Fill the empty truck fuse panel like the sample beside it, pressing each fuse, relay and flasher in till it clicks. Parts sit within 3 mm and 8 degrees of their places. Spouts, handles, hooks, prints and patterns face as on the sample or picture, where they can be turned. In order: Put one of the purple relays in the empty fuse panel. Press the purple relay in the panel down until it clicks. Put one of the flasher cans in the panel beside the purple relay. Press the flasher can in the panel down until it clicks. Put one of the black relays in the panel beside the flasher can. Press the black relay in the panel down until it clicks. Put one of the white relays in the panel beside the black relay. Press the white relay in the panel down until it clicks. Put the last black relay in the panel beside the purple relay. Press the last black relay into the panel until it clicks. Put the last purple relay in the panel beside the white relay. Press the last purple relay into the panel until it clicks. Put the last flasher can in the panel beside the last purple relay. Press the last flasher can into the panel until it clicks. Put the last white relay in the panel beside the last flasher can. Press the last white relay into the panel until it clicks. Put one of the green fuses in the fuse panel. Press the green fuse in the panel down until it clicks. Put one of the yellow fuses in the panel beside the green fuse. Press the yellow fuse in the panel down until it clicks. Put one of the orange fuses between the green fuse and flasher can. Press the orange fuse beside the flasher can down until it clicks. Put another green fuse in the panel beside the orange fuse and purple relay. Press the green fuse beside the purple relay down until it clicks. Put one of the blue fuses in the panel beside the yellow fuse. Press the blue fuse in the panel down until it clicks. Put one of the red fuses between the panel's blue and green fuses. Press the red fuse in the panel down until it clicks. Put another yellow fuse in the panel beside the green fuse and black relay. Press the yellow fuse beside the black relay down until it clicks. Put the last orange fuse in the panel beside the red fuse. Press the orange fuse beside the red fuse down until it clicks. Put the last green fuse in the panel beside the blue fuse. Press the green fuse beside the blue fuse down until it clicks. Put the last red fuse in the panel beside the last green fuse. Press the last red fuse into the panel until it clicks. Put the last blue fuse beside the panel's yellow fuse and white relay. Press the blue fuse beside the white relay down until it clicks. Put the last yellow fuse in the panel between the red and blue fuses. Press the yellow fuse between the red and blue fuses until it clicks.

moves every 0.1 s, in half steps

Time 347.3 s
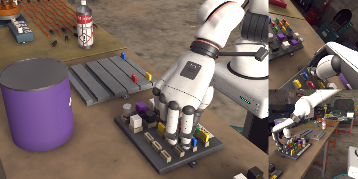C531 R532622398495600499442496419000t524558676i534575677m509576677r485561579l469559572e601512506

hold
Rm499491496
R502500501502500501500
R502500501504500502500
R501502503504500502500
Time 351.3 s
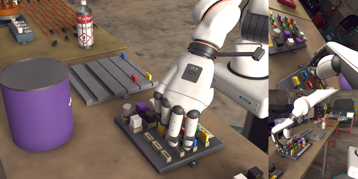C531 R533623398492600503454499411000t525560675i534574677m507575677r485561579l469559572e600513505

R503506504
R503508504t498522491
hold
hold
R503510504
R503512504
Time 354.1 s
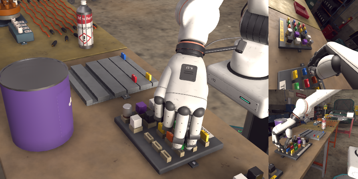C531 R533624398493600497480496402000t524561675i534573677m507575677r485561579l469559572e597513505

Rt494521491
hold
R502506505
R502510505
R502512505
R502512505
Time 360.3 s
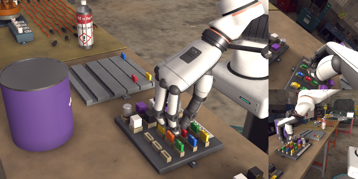C531 R529616407495600499413495451010t521551676i534582678m509582677r486558591l470555583e605511509

R465484613500502500500r500500503l500500502
R464492616500502500500r500500502
R461498622500504500500
R461498622
R463500621503504499500
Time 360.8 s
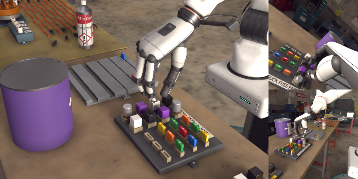C531 R519614439495600497412495453016t521547677i534585678m509585678r486558594l470556584e614509527

R463500621503506499500
R461500622
R462500620502504501500
R463504618
R465512610504502502500
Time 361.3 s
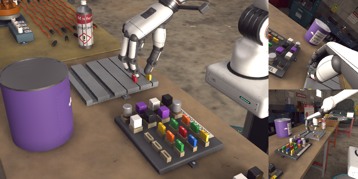C531 R509615471495600497410494456016t521547677i534585678m509585678r486558594l470556584e625510532

R470522586504502502500
R480532564
R488534536503502499500
R494528515
R497514505
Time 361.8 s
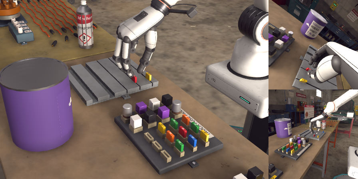C531 R505622482496600498410495458016t521547677i534585678m509585678r486558594l470556584e623509529

hold
hold
hold
hold
R501500498
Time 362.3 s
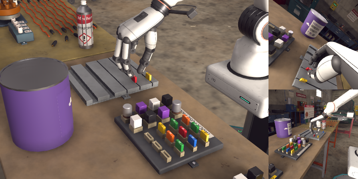C531 R505622482495600499410495458016t521547677i534585678m509585678r486558594l470556584e622509529

R502500496
hold
R500500500
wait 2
R499506502
R501512503
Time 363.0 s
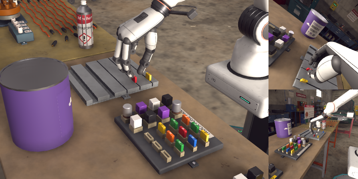C531 R505623482495600499410495457016t521547677i534585678m509585678r486558594l470556584e622509529

R501516503500498500500
R500516500t500504500i500496500m500498500
R500514500t500506500i500494500m500495500
R500508500i500494499
Rt500505500i500493499m500495500
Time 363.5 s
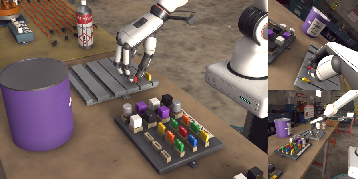C531 R505627482495600499410495457006t521552677i534580678m509580678r486558594l470556584e619509528

R502500501t500505500i500494500m500495500
Rt500501500i499500500m500499500
Rt501512496i498496498m499496498r500500498l501500499
Rt503522491i498491495m499492495r500500496l501500496
Rt504528488i497486494m499488493r500500496
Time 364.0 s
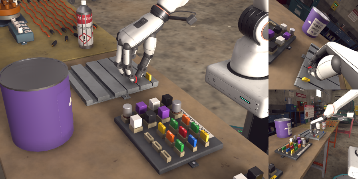C531 R505627482495600499410495457002t521555676i533578678m509578678r486558592l470556583e619509528

Rr500500496l501501496
R500496500i497486495m499487494r500500496l501501496
R500482500t503526490r499500496
R502464496r499501496l500501497
R506446476r500501496l500501497
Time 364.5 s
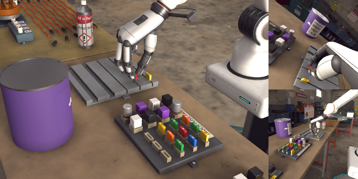C531 R505623482495600499410495457001t521556676i534578678m509578677r486557585l470557577e622509529

R510436451500498500500
R517450421500496500500r500501496l500501497
R521470396500496500500
R523488383498496499500
R526496378498494499500i497486494r499502499l500501499
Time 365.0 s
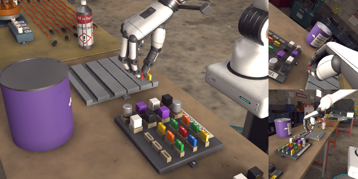C531 R510612459495600499411495454001t521555676i534578678m509578677r486559580l469559573e621509531

R528500379498494499500
R525500380496494500500
R525500380496494500500
R526500382496494498500
R526500382
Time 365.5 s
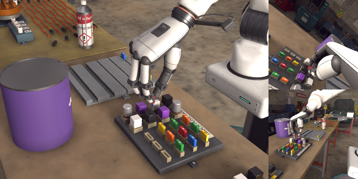C531 R516612427495600499414495450001t521555676i534578678m509578677r486560580l469560572e609509520

R524502382496496500500
R523506388497494501500
R523510397
R518520419
R512530439496498500500
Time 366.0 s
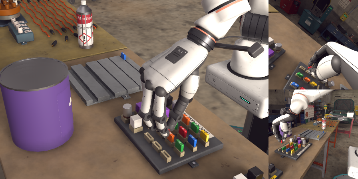C531 R522615397495600499415495447001t521555676i534578678m509578677r486560580l469560572e600513503

R506532472
R501528494
R500516504
hold
hold
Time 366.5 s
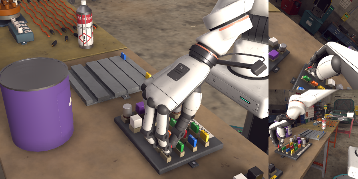C531 R523621393495600497415494447001t521555676i534578678m509578677r486560580l469560572e598515499

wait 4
R500496504
hold
hold
hold
R501500503
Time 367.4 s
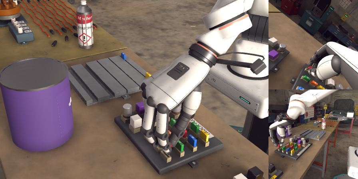C531 R523621394495600497415494447001t521555676i534578678m509578677r486560580l469560572e598515499

hold
R501504503
R501506503
R501506503
R501506503501500498500
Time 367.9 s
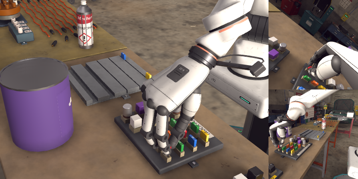C531 R523622394495600497415494447001t521555676i534578678m509578677r486560580l469560572e598515499

hold
hold
hold
R500510504
R500516504t502520493i497489496m500491496
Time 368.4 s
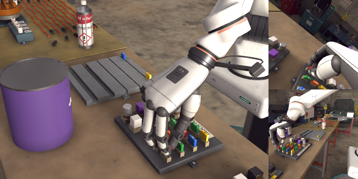C531 R523623394495600497415495447001t521555676i534578678m509578677r486560580l469560572e598515498

Rt500507498i499496499m500497499
R503506504t500499500i500501500m500501500
Rt500499500i500501500
R503502504t500499500i500502500m500502500
R500498504t500498500i500502500m500502500
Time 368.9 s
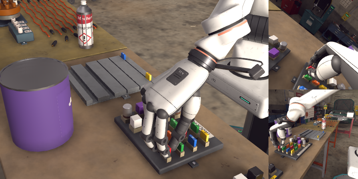C531 R523624394496600497415495447006t521553676i534581678m509580678r486560580l469560572e598515498

R500492504t500497500i500503500m500504500
R501482503
R504472502500504500500t501503500i500496500m500497500r500497514l501496513
R504470505502506501500t501505500i500495500
R504476505502506501500i500494500m500496500
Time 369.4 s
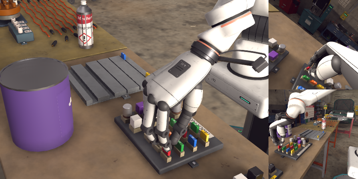C531 R524619394495600498414495449003t521554676i534579678m509579678r486557593l469556584e599515500

R503486504502504501500t500504500i500494500m500496500
R501496503t500504500m500496500
R499504502m500495500
R499510502t500503499i499497499m500499499l501500499
R499520502t501511496i498493497m500495497r500500497l501500497
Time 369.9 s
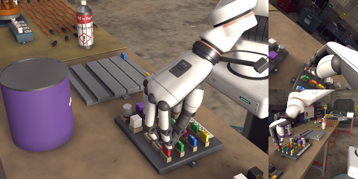C531 R524620394495600499413495450000t521559676i534573678m509574677r486557593l470556585e599515499

R498530504t502521492i497489495m499491495r500500496l501500496
R500538504t502515495i498493497m499495498r500500496l501501496
R499546506t502513495r500500496l501501496
R501542507t503523490i497490496m500493497r500501496l501501496
Rt504526489i497489496m500492497r500501496l500501497
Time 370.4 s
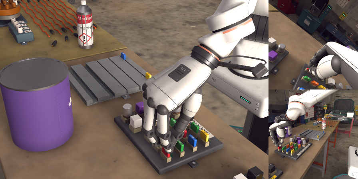C531 R523622393494600497414493450000t521560675i533570677m508571674r486558586l470557578e598515498

Rr500501496l500501497
Rr500501496l500501497
R504536509r500501496l500501497
R504518509l500501497
R506498510
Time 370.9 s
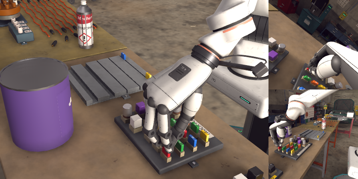C531 R523621394494600498413494450000t521561675i533571678m509571675r486559581l469559573e598515498

R504482514t503516494i499496498m499497499r500500502l501499501
R499468524t501500499i500504499m500506501r499501506l501498505
R488464557t500488501i501511501m500513502r500499507l500499507
R479472591t500487501i500510501r500499504l500499505
R476484614500502500500t500489502i500509501r500497505
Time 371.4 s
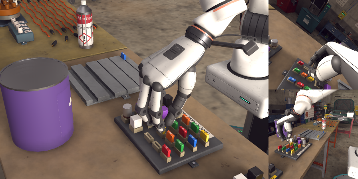C531 R521615408495600498413495451012t521550676i534582678m509584677r486558588l469557580e602512508

R474492622m500502501r500498504l500500502
R473496628r500500503l500500502
R474498626r500501502l500500502
R472500626501502498500r500501502l501500502
R472500626
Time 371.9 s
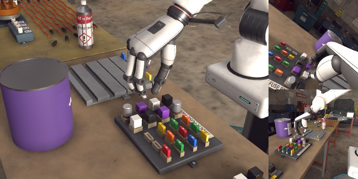C531 R513614442495600497413495452016t521547677i533585678m509585678r486557593l469557583e613509525

R472498626l501499501
R472498626l500499501
R471500627504502502500l500499501
R472500626
R472500630503502499500
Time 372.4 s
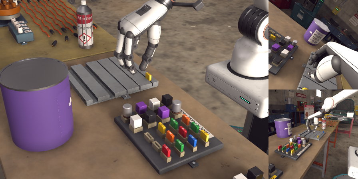C531 R506614476495600497412494452016t521547677i533585678m509585678r486557593l469556584e624510530

R472500630503502499500
R471500627
R471502627
R470506625
R472512617
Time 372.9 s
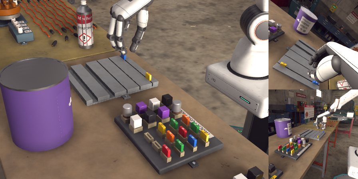C531 R498615510495600497412494453016t521547677i533585678m509585678r486557593l469556584e623509526

R477520599503502499500
R484530573
R491534543
R495532518
R498518504
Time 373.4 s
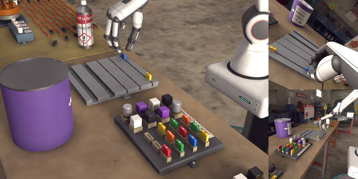C531 R495622524495600497411495454016t521547677i533585678m509585678r486557593l469556584e614509527

hold
hold
hold
hold
R501500498
R502502496
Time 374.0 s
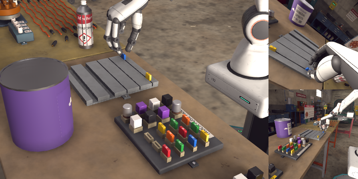C531 R495622524495600498411495454016t521547677i533585678m509585678r486557593l469556584e613509527

hold
hold
hold
R500504500
R502512501
R502518501
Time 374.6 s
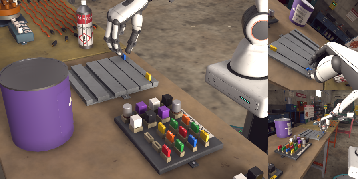C531 R495624523495600498411495454016t521547677i533585678m509585678r486557593l469556584e613509527

R500516500t500504500i500496500m500497500
R501512498t500506500i500494500m500495500
R501508498t500506500i500494500m500495500
Rt500506500i500493500m500494500
Rt500503500i500493500m500494500
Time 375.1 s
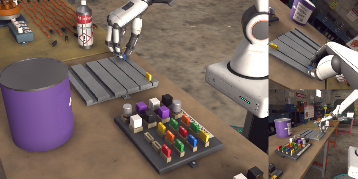C531 R495627523495600498411495454005t521553677i534579679m509579678r486557593l469556584e611509527

Rt500506498i499496498m500498498
Rt502517494i498493496m500494496r500501497l501500497
Rt503528489i497489495m499490494r500500496l501501496
Rt503529488i497486494m499487493r500500496
Ri497485494r500500496l501501496
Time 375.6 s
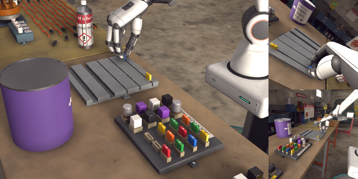C531 R495627523495600498411495454001t521556676i534578678m509578678r486557590l470556581e611509527

R502496501i497484494r500500496
R502480501m499487494r500501496l501501497
R503460495r500501496l500501497
R505438469
R510426438r499501496l500501497
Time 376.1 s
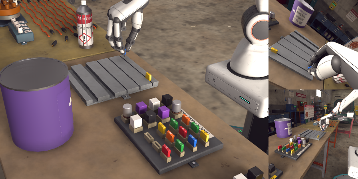C531 R496619520495600498411494454001t521556676i535577678m509578678r487558584l470558575e617509526

R515442406501498498500
R521466380500496500500t504528489r499501497l500501498
R522488369
R523498367498496499500r500502499
R522500372
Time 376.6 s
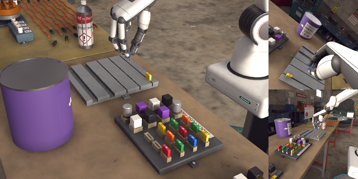C531 R501611490495600500413496452001t522556676i535578678m509578678r486559580l469559573e625510528

R523500370496496500500
R523500367
R522500369496496500500
R523500365496496500500
R523500370496496500500
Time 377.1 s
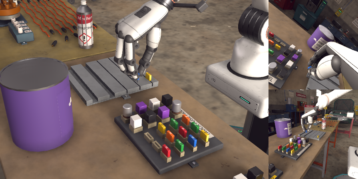C531 R506611454495600499414495449001t522556676i535578678m509578678r486560580l469559573e617509528

R523500365
R522502369496498498500
R522506372496496500500
R520512381
R517526403
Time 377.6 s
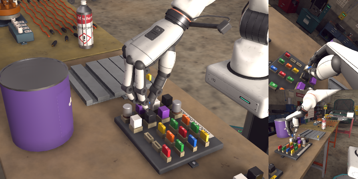C531 R512612419495600498415495447001t522556676i535578678m509578678r486560580l469559573e604510515

R512540434
R506542467
R499534493
R498520504498498499500
R499506506
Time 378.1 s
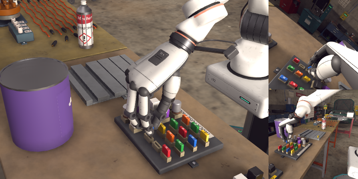C531 R514621409495600498416495446001t522556676i535578678m509578678r486560580l469559573e599513507

hold
hold
hold
hold
R500498504t504528489i495484493r499501499l500500499
hold
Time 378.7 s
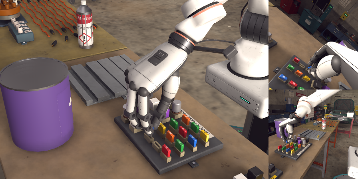C531 R514621410496600497416495446001t522556676i534578678m509578678r486561580l469559572e599512507

R500498504
hold
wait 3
R502500501
R502504501
R501508503
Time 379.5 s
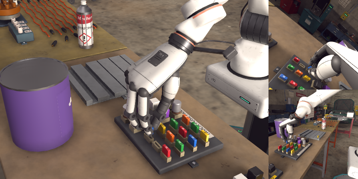C531 R514622410496600497416495446001t521556676i533578678m509578677r485561579l469559572e599512507

R501508503
R501506503
hold
R501504503
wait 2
R501510503
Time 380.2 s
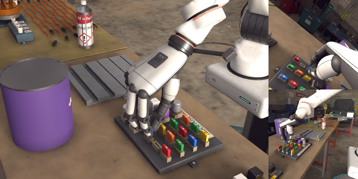C531 R514623410495600497416495446001t522556676i533578678m509578677r485561579l469559572e599513507

R501516503t503521492i498487495m499491496
Rt501507498i499496499m500497499
R501508503t500499500i500501500m500501500
R501506503t500499500i499501500
R501502503t500499500i500502500m500502500
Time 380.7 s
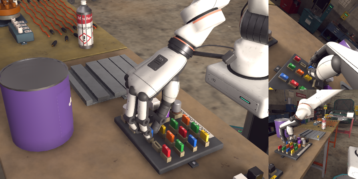C531 R514624410496600497416495446005t521553677i533580679m509579678r485561579l469559572e598513506

R501496503t500498500i500502500m500502500
R501492503t500495500i500505500m500505500r500499502l500499502
R501480503500502500500t500496500i500504499
R503470504500504500500t500504500i501495499m500497500r501497514l502496512
R505470503500506500500i501494500m500496500l502497511
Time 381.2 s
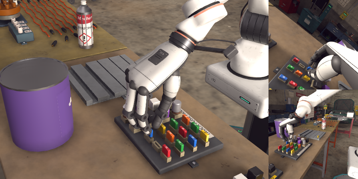C531 R514620410496600498415495448008t521552677i534581678m509581678r486558589l469555580e599512507

R504478505502508501500t500506500i500495500m500495500
R503488504502506501500t500505500i500495500m500495500
Rt500505500i500495500
R500502500m500495500
R500508500t501507498i499496499m500497499r500500499l500500499
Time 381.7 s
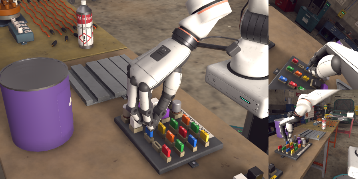C531 R515619410495600499413495451000t521559677i534574678m509575678r486558594l470555584e600512508

R499520502t501517494i498492497m499492496r499500496l500501497
R498532504i498492497l501501496
R500538504t501510496i498495498m500497499r500500496l502501496
R500542504t502519493i497491497m500493498r500500496l501501496
R502540505t503528488i497487494m499490496r500501496
